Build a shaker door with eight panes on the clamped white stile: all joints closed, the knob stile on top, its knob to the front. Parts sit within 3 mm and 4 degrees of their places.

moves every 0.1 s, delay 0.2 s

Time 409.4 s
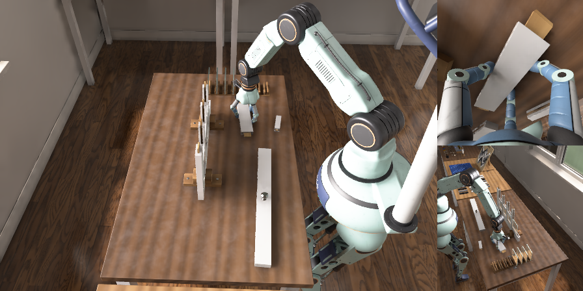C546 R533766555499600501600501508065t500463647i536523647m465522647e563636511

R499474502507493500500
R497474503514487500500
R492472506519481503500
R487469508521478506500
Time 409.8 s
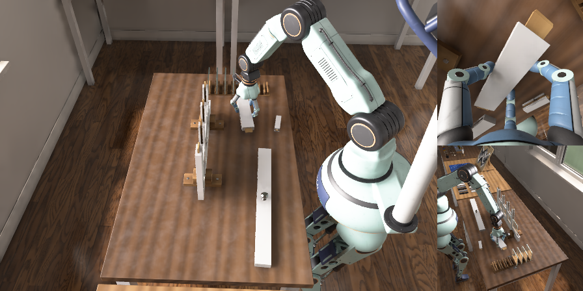C546 R532756556498599512598500518065t500463647i536523647m465522647e565627505

R482470507521477509500
R478471507520476511500
R479471512521477512500
R482469518522480512500
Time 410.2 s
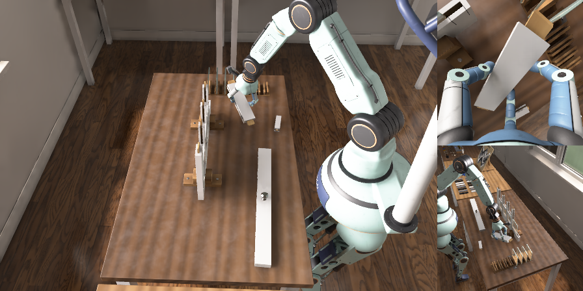C546 R523741561473588540584501555064t500463647i536523647m465522647e569617496

R482468520522482514500
R480469518520482516500
R478471515517482518500
R477473511515481520500
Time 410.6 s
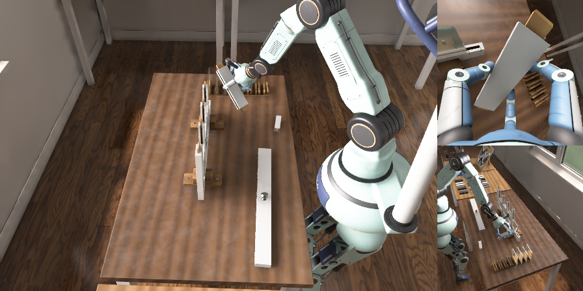C546 R515728568447567552568498573064t500463647i536523647m465522647e573614496

R477476507512481520500
R476479504509481521500
R477485500506480521500
R479491497504480521500
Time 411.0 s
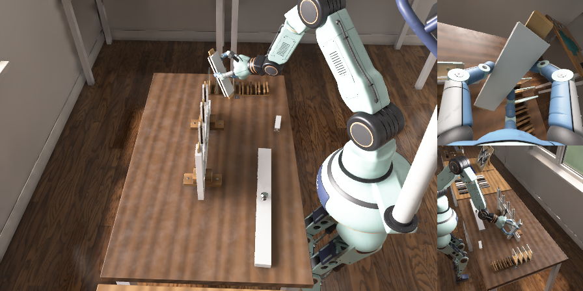C546 R503716571417537542545500589064t500463647i536523647m465522647e575620505

R482497495502480520500
R484503493501480519500
R490509493500483515500
R495513494500487511500
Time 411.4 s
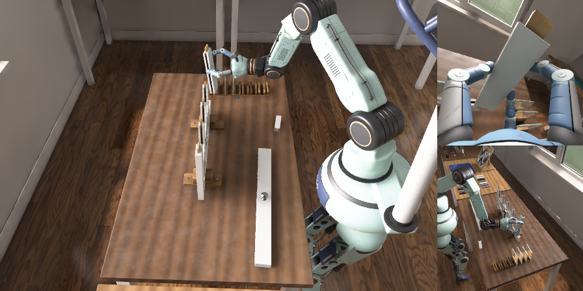C546 R494713567402509515516505599064t500463647i535523647m465522647e573634517

R498514497501493506500
R499514499
R500509500
hold
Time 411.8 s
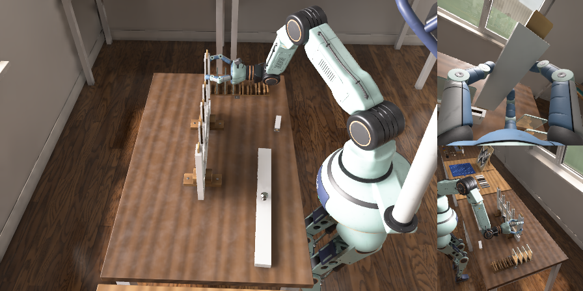C546 R493719565400499503503505600064t500463647i535523647m465522647e572645523

hold
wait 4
R500500499
R500501497
R500501495
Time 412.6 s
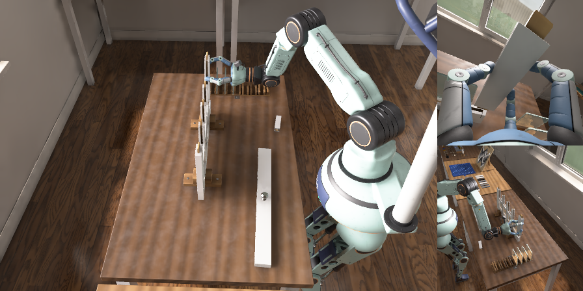C546 R493720565400499503503505600064t500463647i535523647m465522647e572646523

R500501495
R500502495
R500502494501500500500
R500502494502500500500
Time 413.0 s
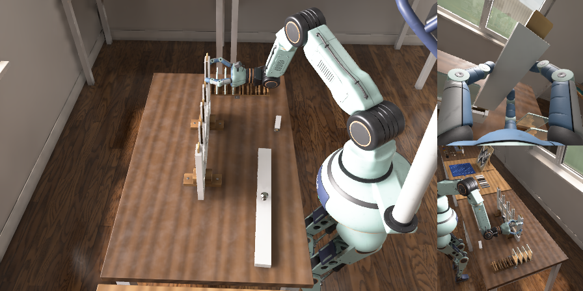C546 R493720563400499503503505600064t500463647i535523647m465522647e571645523

R499501494503500500500
R499501495504499499500
R500501496
R501502497501500500500
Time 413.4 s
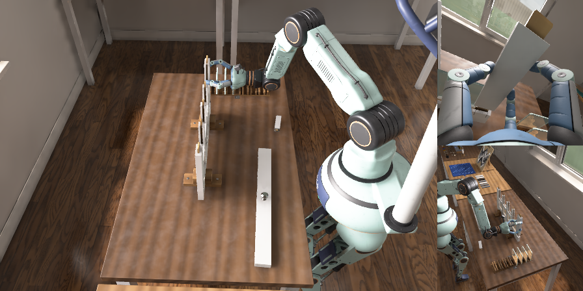C546 R493721561400499503503502600064t500463647i535523647m465522647e570645522

R500504499
R500505500
R500505500500500500500
R500505500
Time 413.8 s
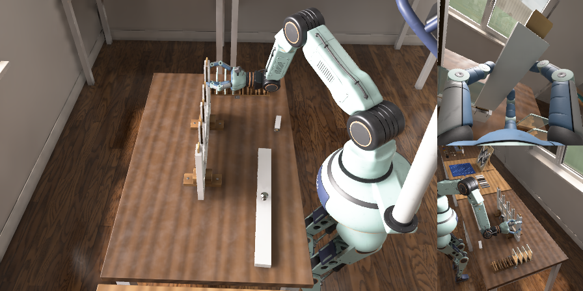C546 R493722560400500503503500600064t500463647i536523647m465522647e570646523

R500505500
R500505500
R500505500
R500505500
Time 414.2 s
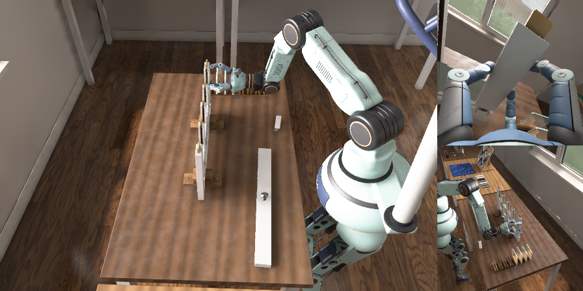C546 R493724560400500503503499600064t500463647i536522647m465522647e570648523

R500505500
R500504500
hold
hold
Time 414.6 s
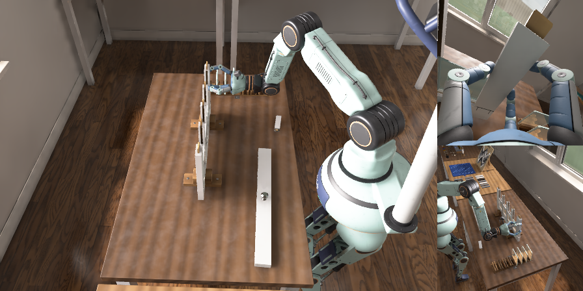C546 R493727560400499503503499600064t500463647i536522647m465522647e569650524

Rt500480500i515508500m485508500
Rt500478500
Rt500479500i514509500m485509500
Rt500483498i511507499m486509498
Rt500495499i504502499m494503499
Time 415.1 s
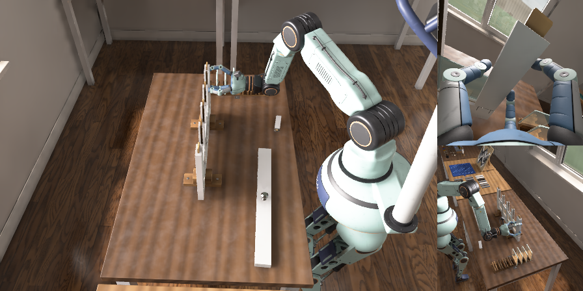C546 R493727560400500503503500600093t500445647i547528647m454528648e569650524

Rt500501500i501500500m498500500
Ri499498500m502497500
hold
hold
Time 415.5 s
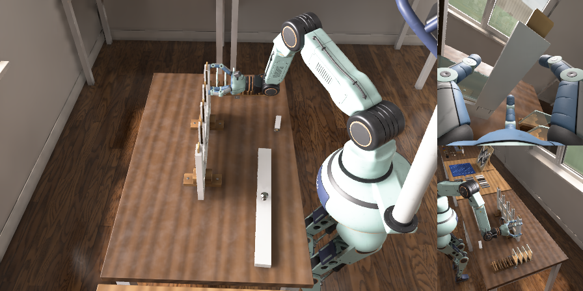C546 R493727560400500503503500600106t500439647i552531646m447531647e569650524

hold
R505500500t500510500i489494500m510494500
R512500500
R519500500t500508500i489494500m510494500
R522500501500501500500t500505500i490494500m510494500
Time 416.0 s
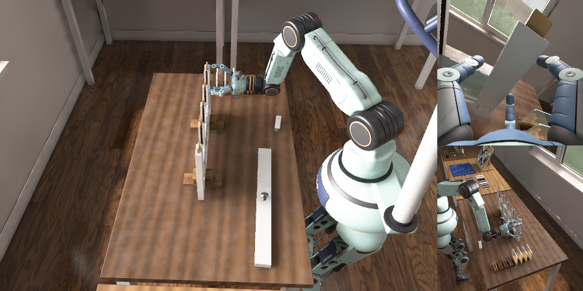C546 R495727560400500503503499600089t500447647i545526646m455526647e571649525

R523500503498505496500t500504500i490494500m510494500
R523499504495511492500t500505500i496497500m504498500
R527501506493517487500t500510500i496498500m504498500
R531503506491521483500t500506499i493496498m508496498
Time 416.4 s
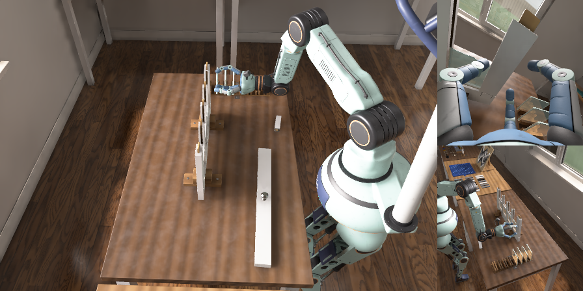C546 R505727562401506512512502599069t500453647i535520647m465520647e575644524

R535505504491523481500t500504500i498499500m503499500
R538507502491524480500t500505499i494496499m506496499
R540509499491524479500t500513497i486492496m513492496
R540510495491522479500t500502500i498499500m502499500
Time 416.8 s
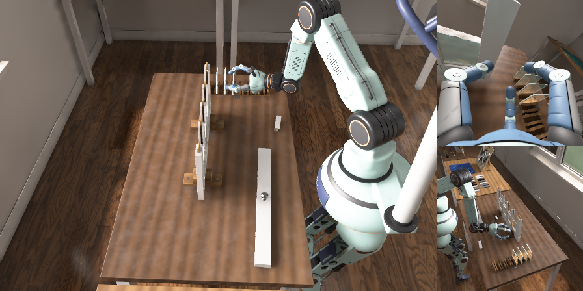C546 R523731565418538544549506587055t500462646i529517646m470517646e579627515

R542511492489521479500i506504501m494503501
R542512488487521479500i510506503
R541512484485521480500m494503501
R538513481484521483500
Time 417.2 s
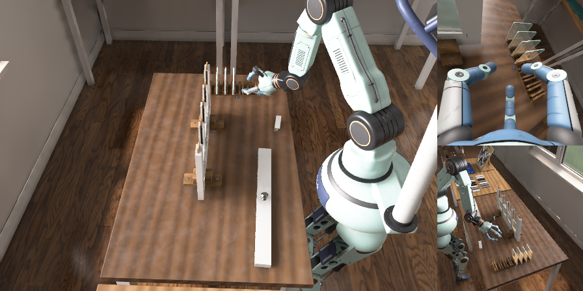C546 R540736562446564555572501569055t500463646i530518646m469517646e581614502

R533514478481520486500i501500500
R527514478480520489500
R522512478479520493500
R518512479479521496500
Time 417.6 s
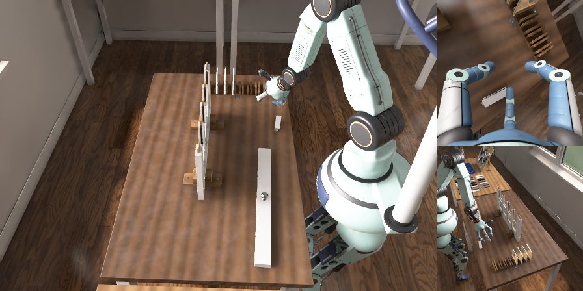C546 R558743551480588544591500541059t500463646i533519647m467519646e582609495

R518512485480522496500
R519512490481523496500
R519512493483523497500
R517512495484522498500
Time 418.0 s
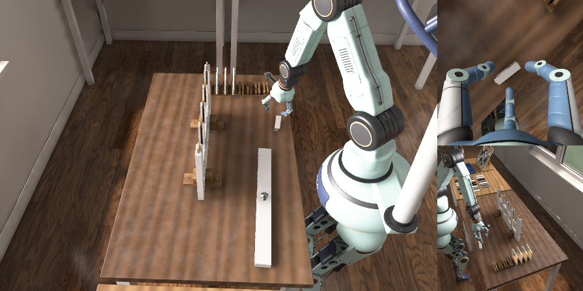C546 R565748545494597523599502513059t500463646i533519647m467519646e582609496

R511512496486518499500
R506511498489514500500
R502511499494508501500
R500511500498503500500
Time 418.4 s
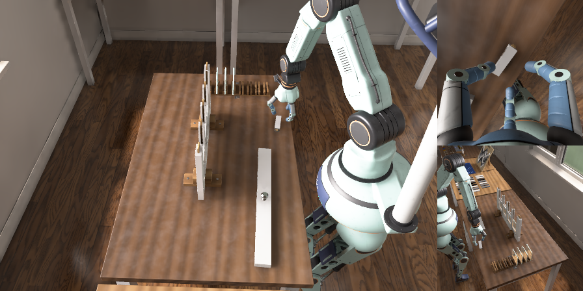C546 R571754543500600502599501483059t500463646i533519647m467519646e583614504

R500507500499501500500
hold
hold
hold
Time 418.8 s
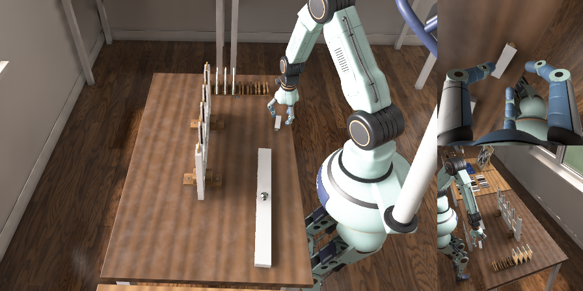C546 R571756542500600500598500482059t500463646i533519647m467519646e582616506

Rt500496500i494496502m506497502
Ri494497502
Ri494497502m506497502
Ri494497502m506497502
Ri494496501m506496501
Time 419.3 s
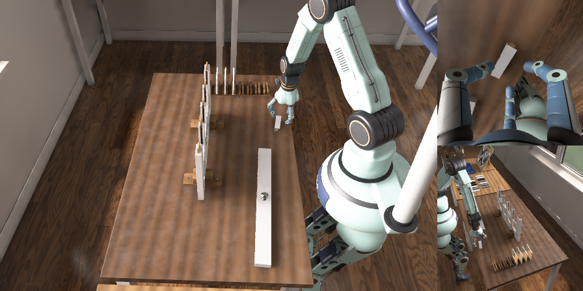C546 R571756542500600500598501482055t500459646i529516648m472516648e582616506

Ri493496501m506496501
Ri491495499m508495500
Ri491495498m509495499
Ri490494498m510495498
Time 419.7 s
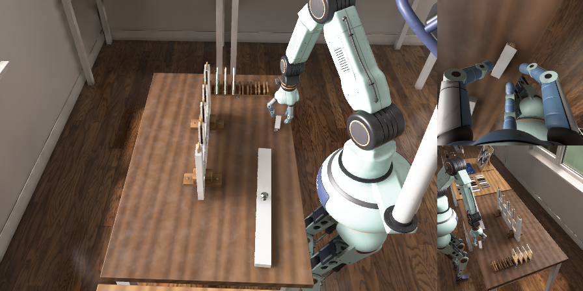C546 R571756542500600500598501482043t500459646i520512650m479512650e582616506

Ri490494497m510494497
Rm508495497
Rm505497498
R500501500
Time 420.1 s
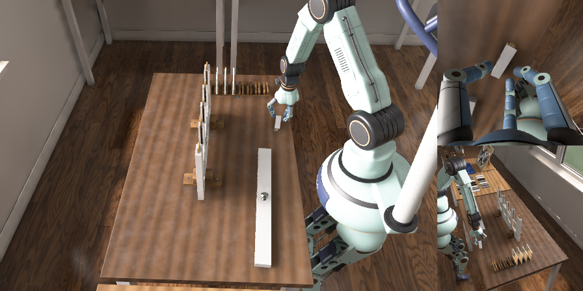C546 R571756542500600500598501482028t500459646i510506647m489506648e582616506

R500508500i499499500
R499515500501501500500
R499518500
R500518500500500500500
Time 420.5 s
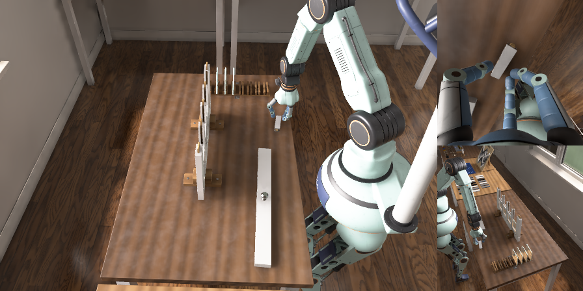C546 R571759542500600501598501482023t500459646i508504647m492504646e581619508

R501514500
R500510500
R498505500
R495502500
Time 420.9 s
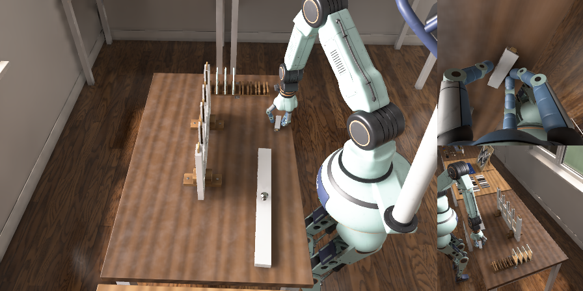C546 R570765543500600501598500481023t500459646i508504647m492504646e579623512

R496500500
hold
hold
hold
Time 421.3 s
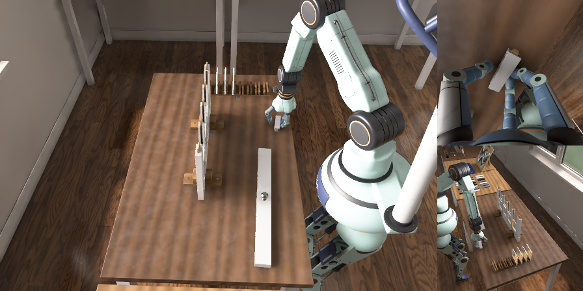C546 R569766543500600501598501481023t500459646i508504647m492504646e578624512

Rt500513501
hold
Rt500514500
Rt500509499
Rt500512498i499499500m502499501
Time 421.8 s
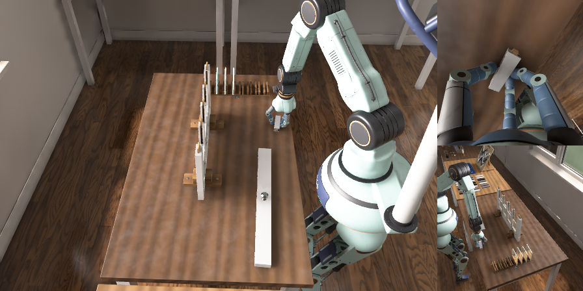C546 R569766543500600501598501481016t500470648i507504647m492505646e578624512

Rt500515496i498498499m502497500
Rt500516495i498496498m503494499
Rt500515494i497492497m503491497
Rt500514493i497489495m504488495
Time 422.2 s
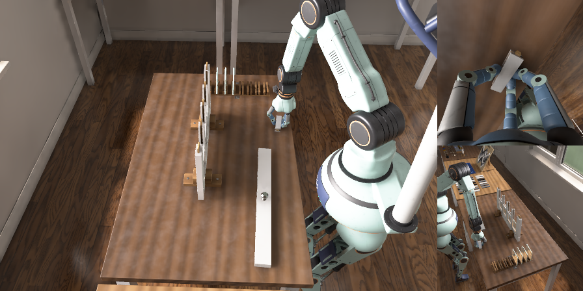C546 R569766543500600501598501481015t500475647i507507648m492508648e578624512

Ri497486494m504485494
hold
hold
R500491500
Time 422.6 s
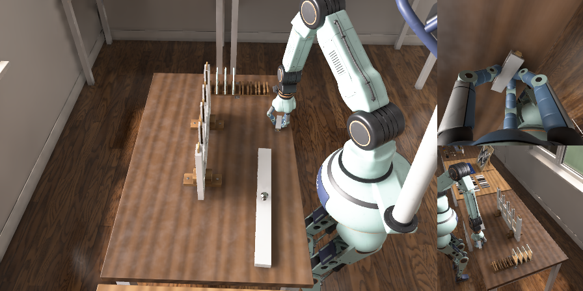C546 R569766543500600501598501481013t500474647i507505647m493505647e578624512

R500482501501499500500
R500481500503495499500
R498483500506489499500
R494484500509482500500
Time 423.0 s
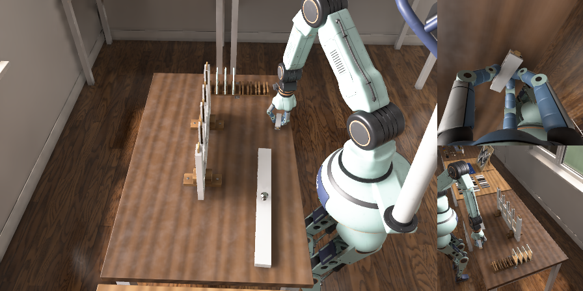C546 R569761543500600502599501483013t500473647i507505646m493505647e580619508

R491485500511477500500
R489486501513475500500
R487486501514475501500
R488486503515474500500
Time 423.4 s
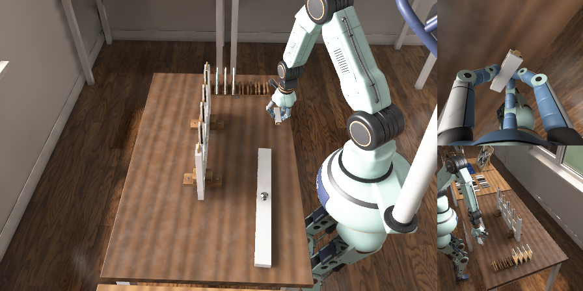C546 R566755543497599516599501512013t500473647i507505646m493505647e580613500

R489486505515475499500
R489485508517476498500
R489485510518476498500
R485485510518476500500
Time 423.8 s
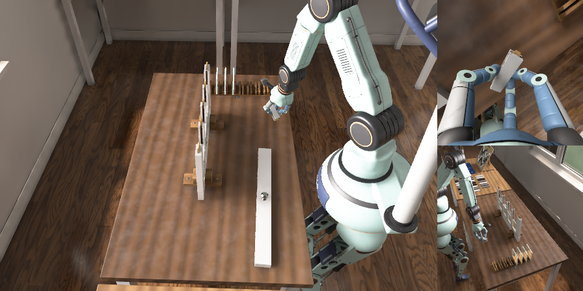C546 R561748545488593535588494547013t500473647i507505646m493505647e580609494

R481485509518476502500
R476484509518476504500
R473484508517476506500
R470484506517476508500
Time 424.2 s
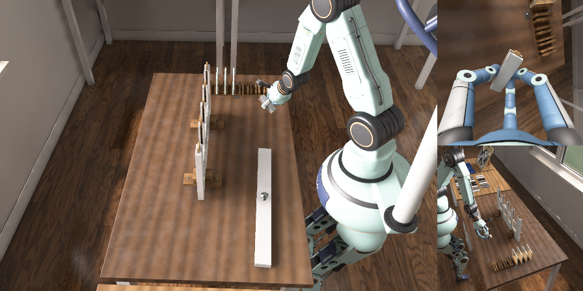C546 R552740550468578553563476574013t500473647i507505646m493505647e580609493

R468484504516476509500
R465484502516476511500
R465485500516477512500
R465486498516477513500
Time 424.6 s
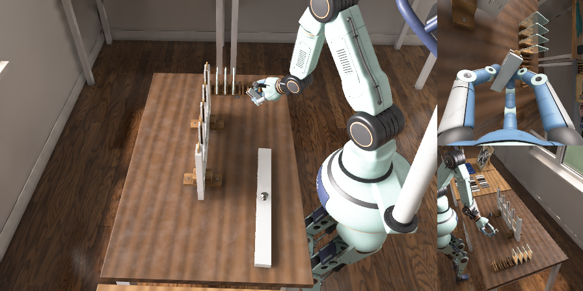C546 R538733552442561554541464584013t500473647i507505646m493505647e580612498

R464486496515476514500
R465487494515476514500
R466488493516477515500
R468491492515478515500
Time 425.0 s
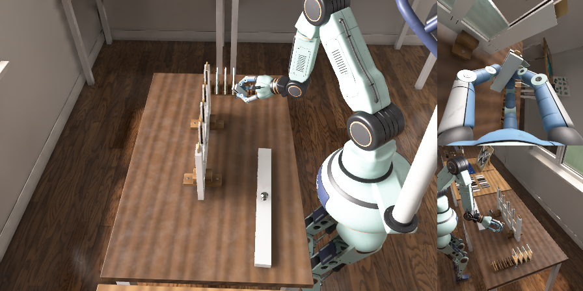C546 R522726550416536540519450584013t500473647i507505646m493505647e577620507

R470493492515478515500
R475496493515480514500
R480499494512485511500
R483500496507491507500
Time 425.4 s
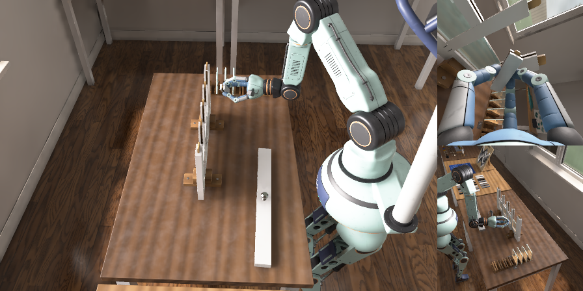C546 R508721545402509515505434575013t500473647i507505646m493505647e573633516

R485500499503496503500
R491501500
hold
R500500500500500500500
